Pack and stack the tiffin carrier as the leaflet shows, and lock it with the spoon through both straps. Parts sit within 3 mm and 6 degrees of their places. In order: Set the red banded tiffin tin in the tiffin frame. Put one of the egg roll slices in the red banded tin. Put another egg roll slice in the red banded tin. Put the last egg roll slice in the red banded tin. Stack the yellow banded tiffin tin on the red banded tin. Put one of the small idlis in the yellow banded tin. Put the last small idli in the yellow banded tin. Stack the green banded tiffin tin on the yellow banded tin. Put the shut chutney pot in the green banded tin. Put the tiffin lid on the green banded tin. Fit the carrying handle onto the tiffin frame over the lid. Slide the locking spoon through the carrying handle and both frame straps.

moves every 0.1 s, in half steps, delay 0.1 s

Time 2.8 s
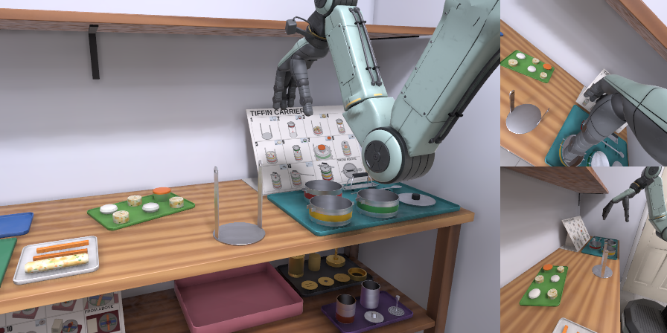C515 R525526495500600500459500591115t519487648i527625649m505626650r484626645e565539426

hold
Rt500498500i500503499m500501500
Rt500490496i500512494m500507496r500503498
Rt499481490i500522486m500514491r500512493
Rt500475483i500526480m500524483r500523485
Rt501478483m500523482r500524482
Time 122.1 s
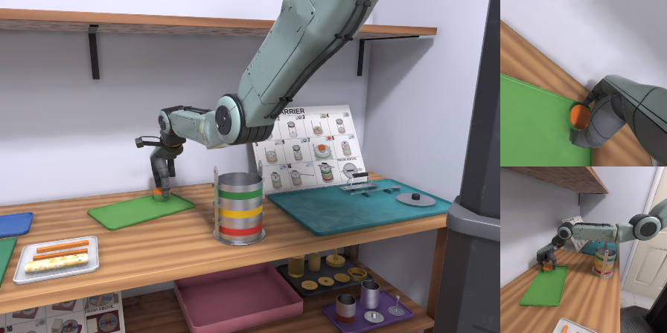C515 R432596547500600500458500591043t520514649i520599650m508553590r487548580e497527451

hold
Rt500502500i500498500
Rt500505500i500495500
Rt500505500i500491500
Rt500505500i500495500
Rt500504500i500495500
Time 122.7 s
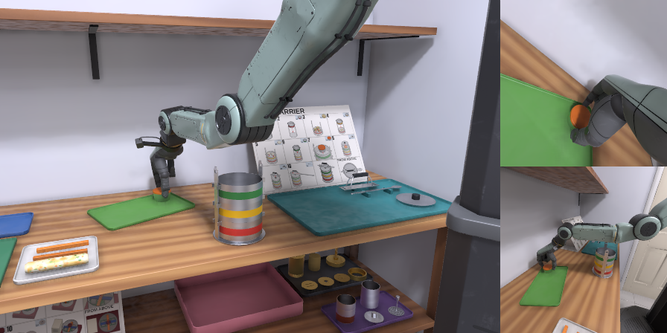C515 R432596547500600500458500591036t520518649i520593650m508553590r487548580e497527451

Rt500504500i500496500
Rt500502500m500500499r500500499
Rt500505499i500493499m500500496r500500497
Rt501506499i501493499r500500496
Rt501508499i501491499m500500496
Rm500500496r500500497
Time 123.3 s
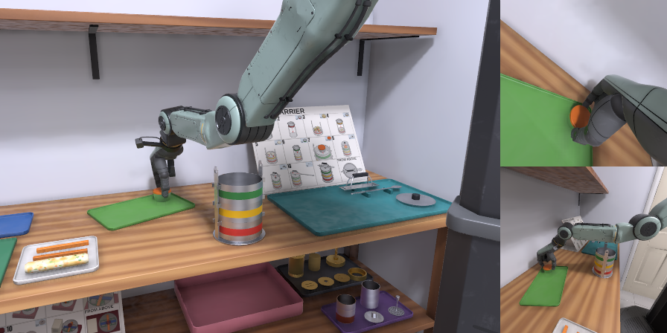C515 R432596547500600500458500591033t519519648i520590650m508553587r487549577e497527451

Rr500500497
Rm500500496r500500497
R500496500m501500496r500501497
R500486500r500501497
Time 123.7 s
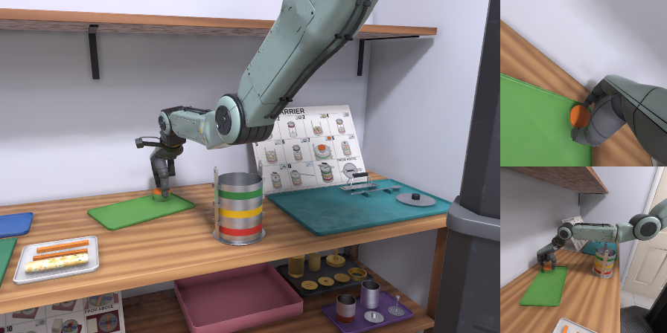C515 R432596547500600500458500591033t520519648i520590650m508553582r487549573e497527451

R504472498m500500497r500501497
R520460495m500500497r500501497
R539452489498502501500
R554446484m500501498r500501498
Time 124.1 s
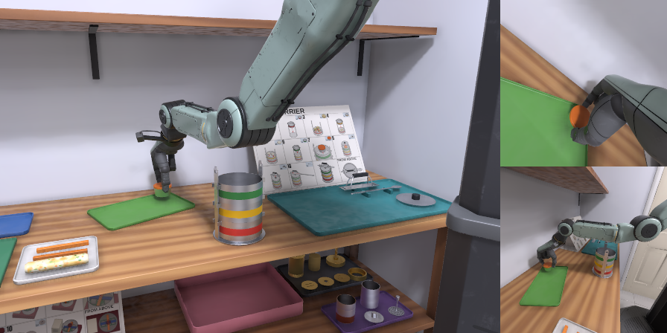C515 R433591547500600501459499591033t520519648i520590650m508553578r487550570e498530449

R562444481499502498500
R568448471499502498500
R572456460
R573462449499502498500
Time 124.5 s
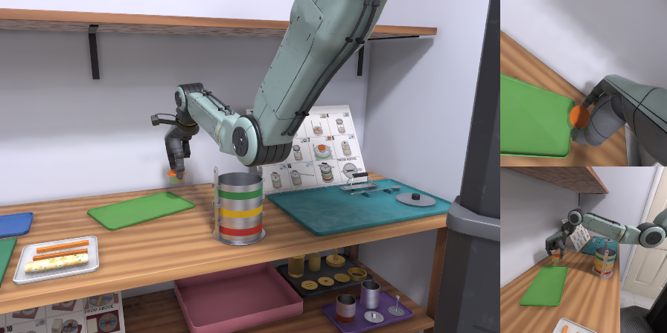C515 R444580543500600501460499592033t520519648i520590650m508554576r487551568e506538443

R571464439497504499500
R568464432
R562462428497502499500
R560462429
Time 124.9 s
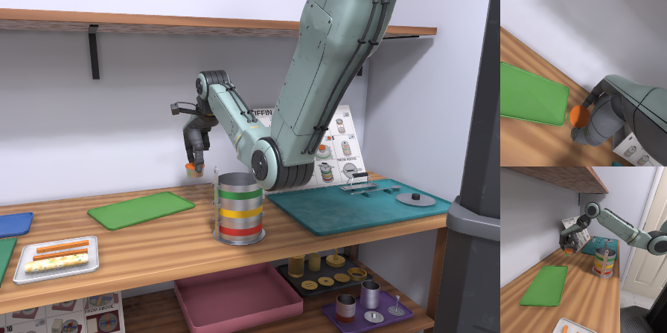C515 R462570529499600501462499592033t520519648i520590650m508554576r487551568e516547432

R559460427499502498500
R558460425
R555460424497502497500
R554460425
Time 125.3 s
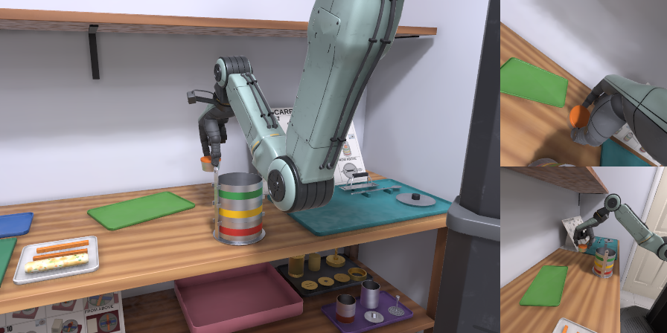C515 R475561513499600502463498593033t520519648i520590650m508554576r487551568e523552421

R554458425497502499500
R551460428497502499500
R546464433497502499500
R537472446
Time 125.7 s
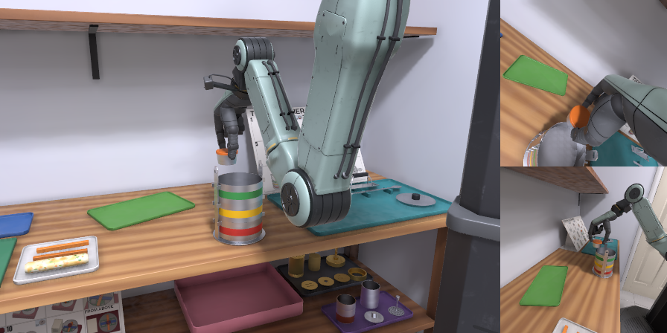C515 R487552496499600501465499594033t520519648i520590650m508554576r487551568e528555413

R523482463
R513490481
R506494493
R503498497
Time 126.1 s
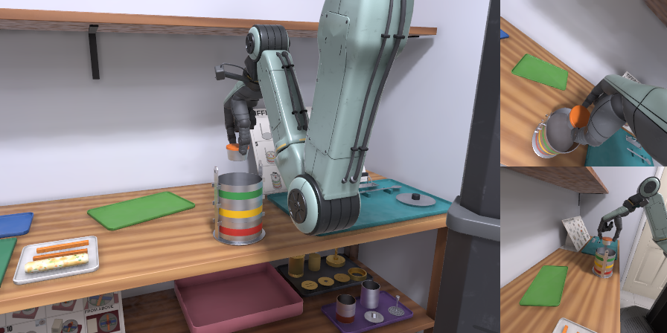C515 R493548487499600501465499594033t520519648i520590650m508554576r487551568e530556409

R501500497499502498500
hold
hold
R500502500
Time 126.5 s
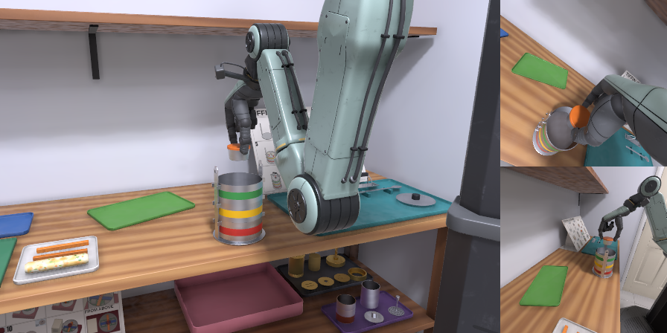C515 R493548487500600500466500594033t520519648i520590650m508554576r487551568e530556409

R500520500
R500542500
R502556499
R502560499
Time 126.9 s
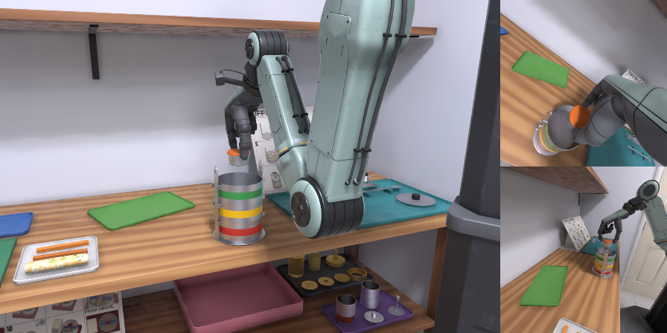C515 R493552487500600500466500594033t520519648i520590650m508554576r487551568e531557405

R500554500
R500546500
R499540498
R499534498
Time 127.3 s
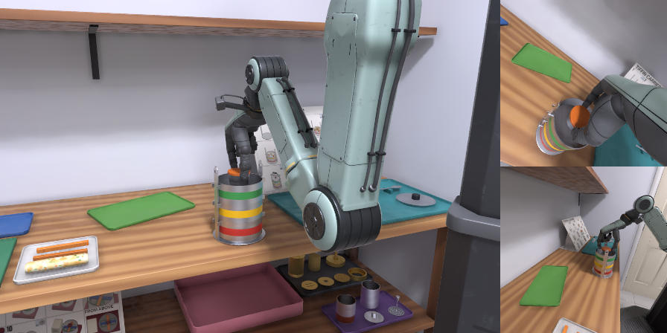C515 R493565487500600500466500594033t520519648i520590650m508554576r487551568e535558396

R500524500
R500516500
R500510500
hold
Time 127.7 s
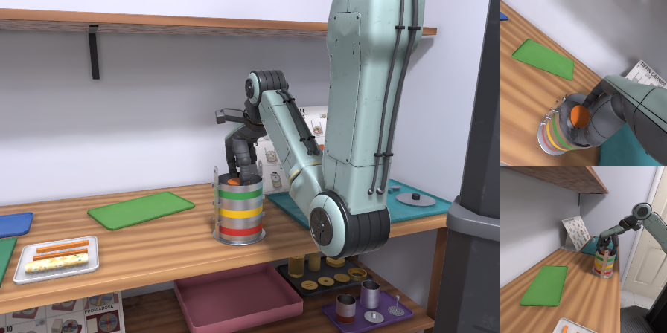C515 R493570487500600500466500594033t520519648i520590650m508554576r487551568e537558393

hold
Rt499508499r500501499
Rt499506499i500494499
Rt500502500i500498500r499500500
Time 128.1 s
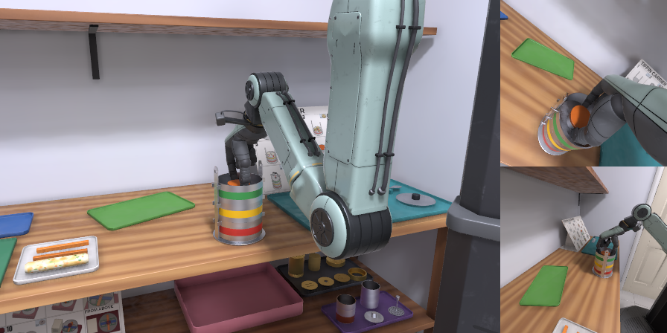C515 R493571487500600500466500594033t519519648i520590650m508554576r487551567e537558392

Rt501500500i500501500r500499501
Rt501499500
Ri500501500
Rt500499500i500501500
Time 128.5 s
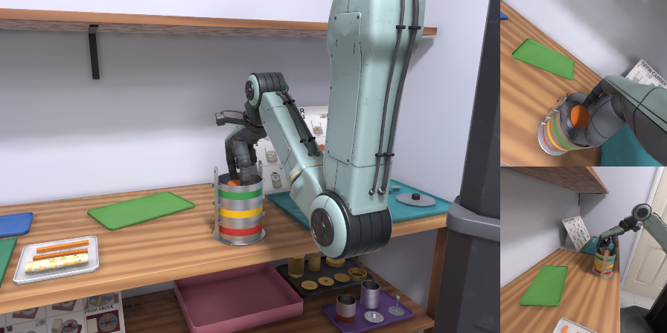C515 R493571487500600500466500594035t520518648i520591650m508554576r486551568e537558392

Rt500499500
hold
Ri500501500m500499502r500500502
Rt500501500m500499507r500498506
Ri500501500r500499506
R500496500m500500507r500499507
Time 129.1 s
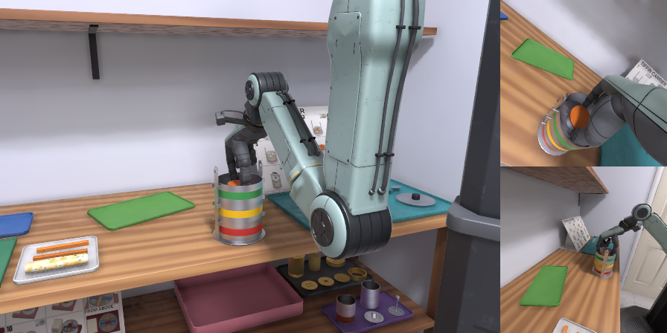C515 R493571487500600500466500594036t520517648i519593650m508553580r487549572e537558392

R500480500m500500506r500499506
R503464501r500499504
R509462505503498501500m500500503
R518468510506498499500m500500502r500500501
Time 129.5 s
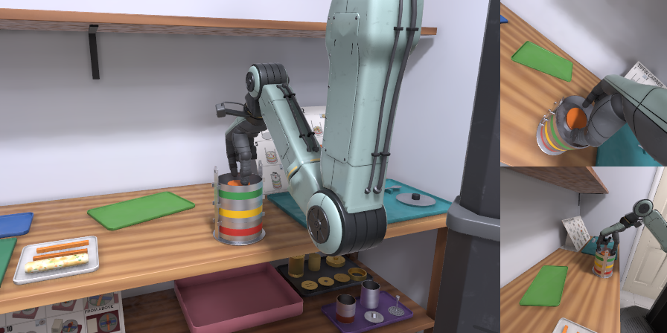C515 R493566487500600501466499594036t520518648i519593650m508553587r487548578e536558395

R540470521516496497500
R564470534527492496500r500500501
R582474540531490495500
R588480539531490495500
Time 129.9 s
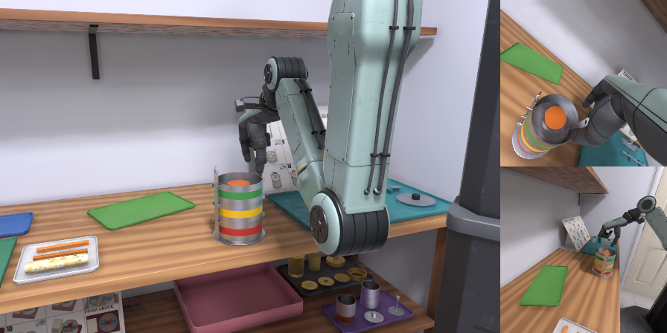C515 R504559493502599515461486591036t520518648i519593650m508553589r487548579e537558394

R588490543528490494500
R588500548524490491500
R588510548521490488500
R590516547521492488500
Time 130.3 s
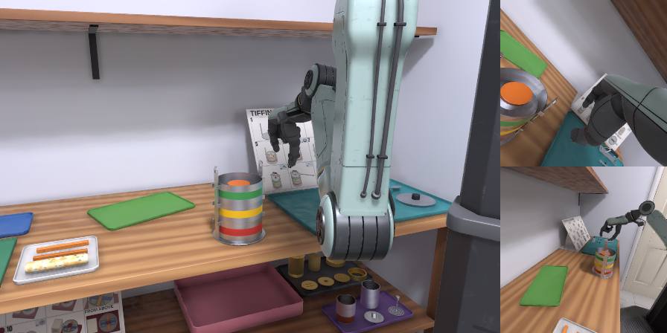C515 R524557504504594535453471583036t520518648i519593650m508553589r487548579e538558389

R589520545518492487500
R588524543516492486500
R587528541512492488500
R589528541509494487500
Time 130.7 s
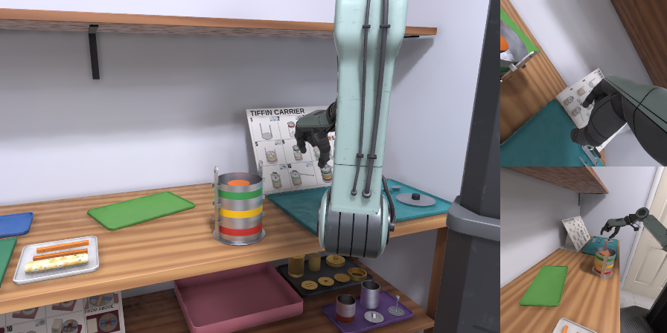C515 R544562515510588547444466576036t520518648i519593650m508553589r487548579e538558392

R589528541507496486500
R589530541503496488500
R590530538501496488500
R590530538499498487500
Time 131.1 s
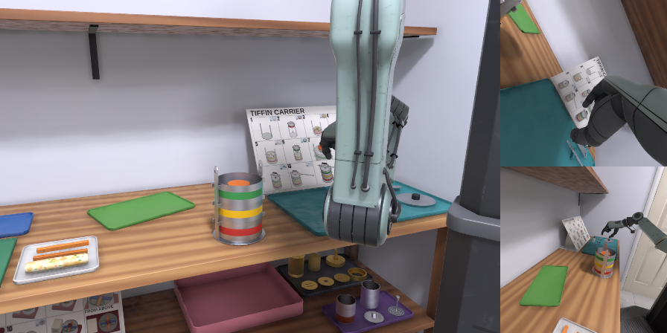C515 R565568524515585551438468572036t520518648i519593650m508553589r487548579e543557401

R590530538496500486500
R590530538494500487500
R589530536492502488500
R588530534492504486500
